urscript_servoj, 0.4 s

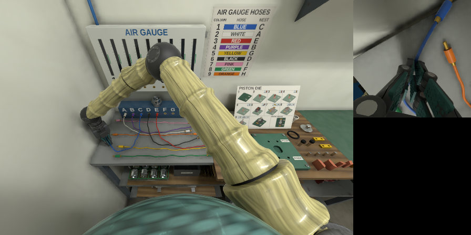R joints 110 -15 49 79 -56 -52 41, 671 316 898, 0 0 -100, 57 -82 0, 5. Torso joints 712. Base. Camera 130 -17 1564, 70 -14 -70, -19 -98 0
servoj([1.9179, -0.2659, 0.8619, 1.3875, -0.9737, -0.9122, 0.7100])
rq_move(243)
set_torso([0.712])
set_base([0.000, 0.000, 0.0000])

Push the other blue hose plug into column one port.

servoj([1.9668, -0.2273, 0.8625, 1.5383, -1.0178, -0.8575, 0.6587])
rq_move(255)
set_base([0.000, 0.000, 0.0003])
